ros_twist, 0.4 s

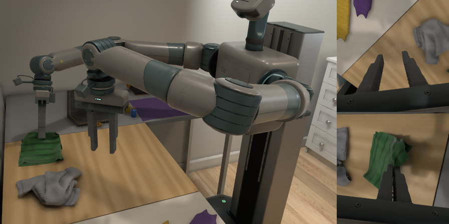R 794 -207 825, 13 35 -93, -3 -93 -36, 3. L 645 166 961, 0 -1 -100, 83 -56 0, 42. Base. Camera 804 915 1423, -38 -82 -42, -92 40 6

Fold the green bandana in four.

right_twist: {linear: {x: -0.002, y: -0.096, z: -0.068}, angular: {x: 0.38, y: 0.00, z: 0.00}}
right_gripper: {position: 0.002}
left_twist: {linear: {x: 0.000, y: -0.001, z: 0.000}, angular: {x: 0.00, y: 0.00, z: 0.00}}
left_gripper: {position: 0.042}
cmd_vel: {linear: {x: 0.000, y: 0.000}, angular: {z: 0.000}}
